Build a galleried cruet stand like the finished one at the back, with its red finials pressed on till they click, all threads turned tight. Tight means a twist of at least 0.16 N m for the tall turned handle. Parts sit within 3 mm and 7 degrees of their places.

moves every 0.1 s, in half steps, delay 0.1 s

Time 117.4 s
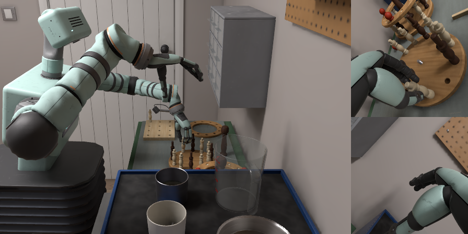C523 R506564457542590508588457517080t513490603i518589604m503590605e434567391 L509654555500600500433500575016t513475604i520448605m506446605e448618630

hold
Lt500501500
L498480499t500501500
L497456501
L487446523500492500500
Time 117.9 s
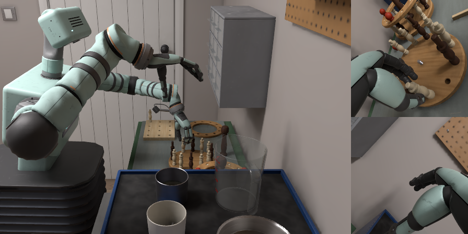C523 R506564457542590508588457517080t513490603i518589604m503590605e434567391 L509651555500600500433500575024t513479604i520442605m506442605e449616631

L471452550502484501500
L457470575500478500500e438464550
L450488589500472500500
L447500595500470500500
L449504595499470502500
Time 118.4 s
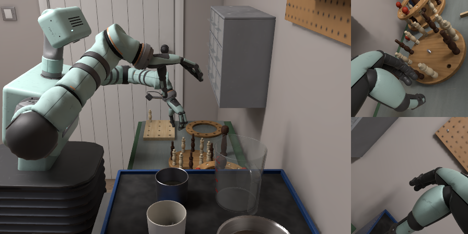C523 R505564457542590508588457517080t513490603i518589604m503590605e433567391 L500643573501600500420500560025t513479604i520442605m506442605e431603645

L449504595501470503500
L447502595502470501500
L454500586502472501500
L460500569502478501500e480316455
L464502560502482501500e502336436
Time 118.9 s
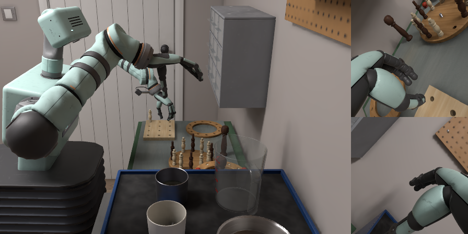C523 R505564457543590508588457517080t513490603i518589604m503590605e434567391 L487645598500600500407500536025t513479604i520442605m506442605e412565645

L458500568500480500500e487396449
L452498586500474500500e464442469
L445498595500470500500
L445502595500470500500
L451514587502472501500
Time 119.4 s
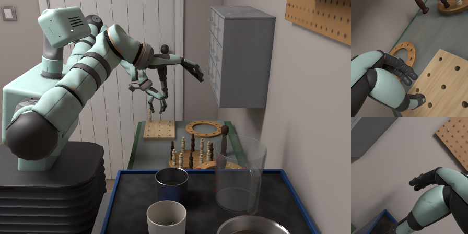C523 R506564457542590508588457517080t513490603i518589604m503590605e434567391 L476645620500600499401501514025t513479604i520442605m506442605e402548637

L457528575502474501500
L472538549502484501500
L489542519
L496530503
hold
